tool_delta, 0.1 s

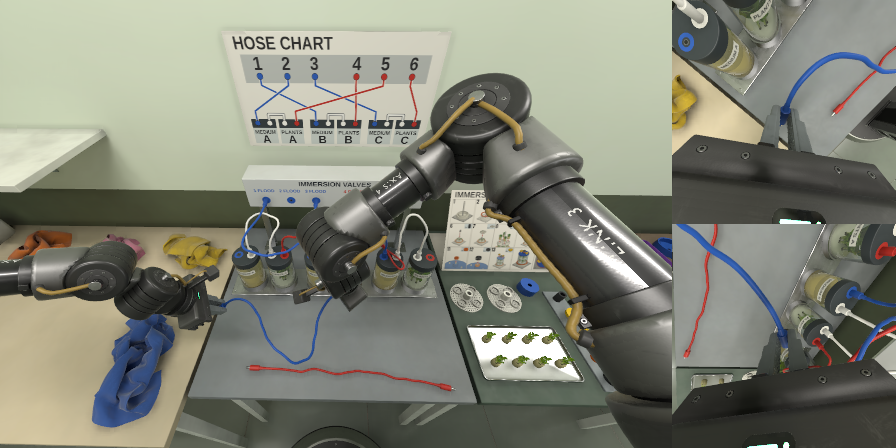R 15 532 315, 3 93 38, -60 -28 75, 12. L -301 608 307, 23 92 33, 42 21 -88, 12. Base. Head 0 45. Camera 784, 0 70 71, 100 0 0

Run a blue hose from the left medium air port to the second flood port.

R509553470486506485489 L502480487505518487488 B500500500
